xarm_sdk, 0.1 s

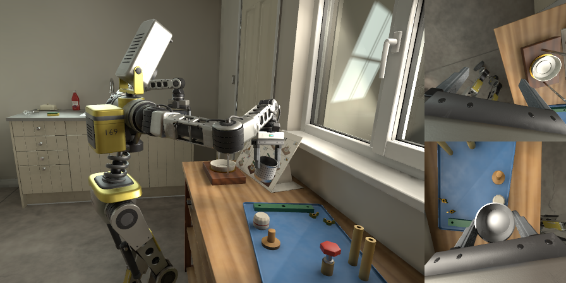R 380 -445 229, -14 -22 -97, -96 26 8, 71. L 388 251 281, 0 0 -100, 59 -81 0, 110. Base. Camera -327 -1094 546, 56 79 -24, 82 -57 3
right.set_servo_cartesian([380.5, -445.3, 229.5, 175.4, -14.5, -104.2])
right.set_gripper_position(552)
left.set_servo_cartesian([388.2, 250.6, 281.0, 179.9, -0.2, 36.0])
left.set_gripper_position(850)
base.move(0.0, 0.0, 0.0)

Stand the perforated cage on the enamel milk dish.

right.set_servo_cartesian([412.7, -388.6, 240.6, 177.3, -12.5, -92.7])
right.set_gripper_position(472)
left.set_servo_cartesian([388.2, 251.0, 280.8, 179.9, -0.2, 36.0])
